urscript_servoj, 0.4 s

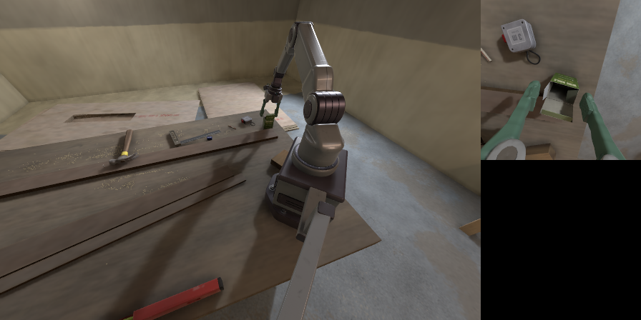R joints 60 63 75 9 43 -12, 275 -426 86, 9 6 -99, -81 -57 -11, 70. Camera 37 388 549, 32 -63 -71, -89 -46 0
servoj([1.0432, 1.0947, 1.3142, 0.1583, 0.7431, -0.2043])
rq_move(77)

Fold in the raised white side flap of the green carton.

servoj([1.0597, 1.1251, 1.3025, 0.1918, 0.7295, -0.2475])
rq_move(121)
